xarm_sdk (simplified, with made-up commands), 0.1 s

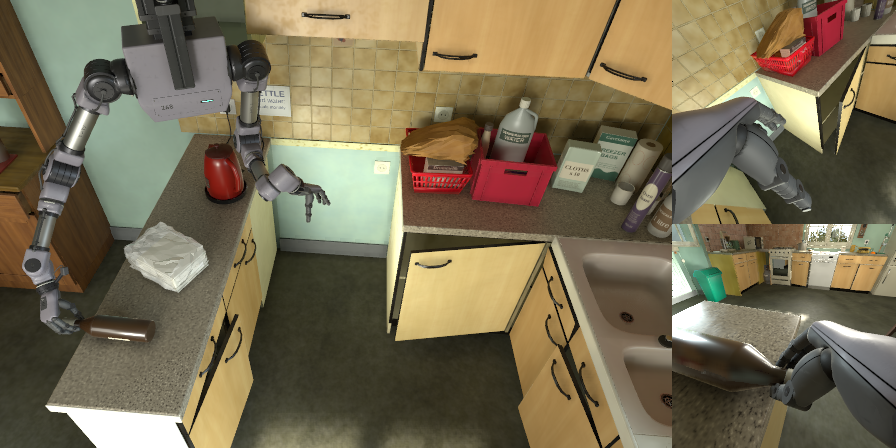R 358 -509 44, 23 51 -83, 91 -41 0, 22, tips 15 25 124, 22 63 126, 5 62 125, -12 57 122, -30 57 110. L 264 361 220, 25 14 -96, 62 -78 4, 96, tips 15 12 123, 26 -105 124, 5 -106 125, -16 -106 122, -40 -102 103. Base. Camera 1468 -16 1356, -68 25 -69, 34 94 2
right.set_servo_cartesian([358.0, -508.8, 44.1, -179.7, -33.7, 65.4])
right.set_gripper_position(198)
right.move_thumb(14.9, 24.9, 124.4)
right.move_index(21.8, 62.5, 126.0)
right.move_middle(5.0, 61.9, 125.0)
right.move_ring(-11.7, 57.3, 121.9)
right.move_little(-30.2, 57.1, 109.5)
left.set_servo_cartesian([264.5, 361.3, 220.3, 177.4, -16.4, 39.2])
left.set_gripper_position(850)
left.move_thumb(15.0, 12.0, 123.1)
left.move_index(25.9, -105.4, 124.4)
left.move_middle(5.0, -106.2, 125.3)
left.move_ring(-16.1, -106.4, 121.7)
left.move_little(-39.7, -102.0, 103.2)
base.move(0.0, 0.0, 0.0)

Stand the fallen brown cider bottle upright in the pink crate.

right.set_servo_cartesian([358.4, -510.6, 59.6, -180.3, -29.8, 65.7])
right.set_gripper_position(70)
right.move_thumb(18.9, 62.1, 108.5)
right.move_index(19.8, 38.8, 116.0)
right.move_middle(5.0, 51.3, 120.1)
right.move_ring(-10.8, 51.4, 119.4)
right.move_little(-30.5, 54.2, 108.9)
left.set_servo_cartesian([264.8, 360.8, 220.2, 177.4, -16.4, 39.2])
